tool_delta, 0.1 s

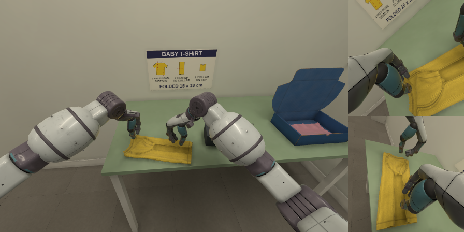R 17 520 535, 6 100 -5, -81 7 58, 18, tips 22 39 153, 30 77 154, 6 77 154. L -203 522 590, -1 100 -7, -13 -7 -99, 18, tips 21 -39 153, 30 -77 154, 6 -77 155. Base. Head -5 35. Camera 1382, 0 57 82, 100 0 0

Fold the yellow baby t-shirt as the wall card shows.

R503506505498499487501t500500500i500500500m500500500 L495507506502500500499t500500500i500500500m500500500 B500500500
